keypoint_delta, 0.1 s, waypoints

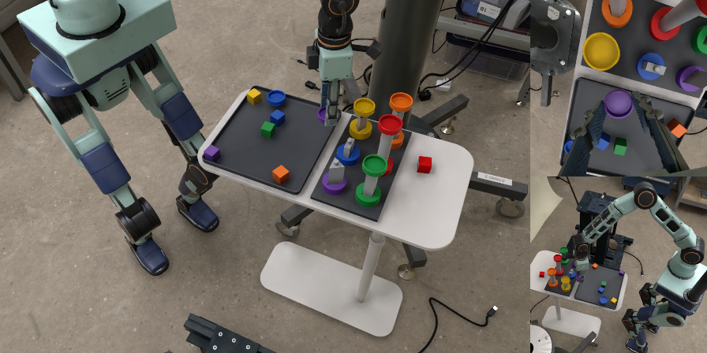R 103 719 740, 0 100 0, 9 0 -100, 46. Base. Camera 1519, -4 79 61, 100 6 0

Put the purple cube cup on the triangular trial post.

R500470439501500493499500511 B500500500
